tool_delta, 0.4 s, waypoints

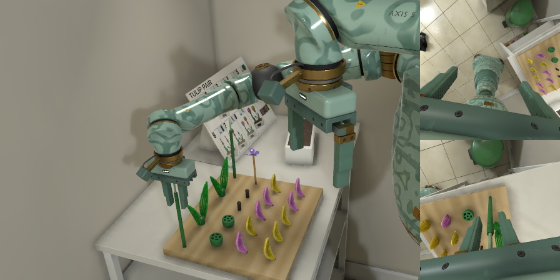R -148 643 897, 1 100 1, -90 0 43, 30. L 127 346 562, 0 100 0, -34 0 94, 110. Base. Camera 817, -5 47 88, 100 10 0

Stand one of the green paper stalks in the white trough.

R500501500500500500470 L500500500 B500500500
